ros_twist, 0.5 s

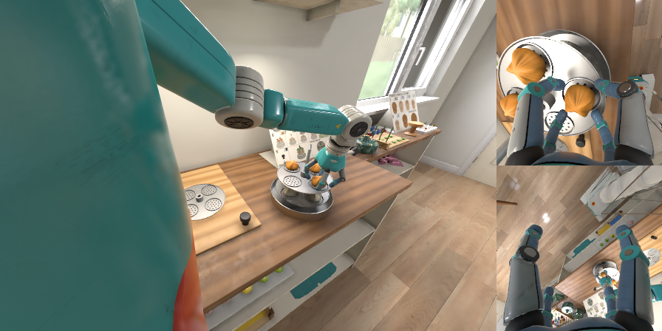R 413 -74 550, 0 0 -100, 0 100 0, 126, tips 0 -73 123, 72 0 123, 0 72 123, -72 0 123. L 556 345 133, 3 19 -98, 57 -81 -14, 60, tips 0 38 123, 36 0 123, 0 -36 123, -36 0 123. Base. Head 60 32. Camera 121 78 472, 42 74 -53, 87 -50 0

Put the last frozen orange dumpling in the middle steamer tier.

right_twist: {linear: {x: 0.000, y: 0.000, z: 0.000}, angular: {x: 0.00, y: 0.00, z: 0.00}}
right_gripper: {position: 0.126}
right_thumb: {thumb_x: 0.000, thumb_y: 0.000, thumb_z: 0.000}
right_index: {index_x: 0.000, index_y: 0.000, index_z: 0.000}
right_middle: {middle_x: 0.000, middle_y: 0.000, middle_z: 0.000}
right_ring: {ring_x: 0.000, ring_y: 0.000, ring_z: 0.000}
left_twist: {linear: {x: -0.018, y: -0.013, z: 0.071}, angular: {x: 0.00, y: 0.00, z: 0.00}}
left_gripper: {position: 0.061}
left_thumb: {thumb_x: 0.000, thumb_y: -0.002, thumb_z: 0.000}
left_index: {index_x: 0.000, index_y: 0.000, index_z: 0.000}
left_middle: {middle_x: 0.000, middle_y: 0.000, middle_z: 0.000}
left_ring: {ring_x: 0.000, ring_y: 0.000, ring_z: 0.000}
cmd_vel: {linear: {x: 0.000, y: 0.000}, angular: {z: 0.000}}
head: {pan: 0.00, tilt: 0.00}
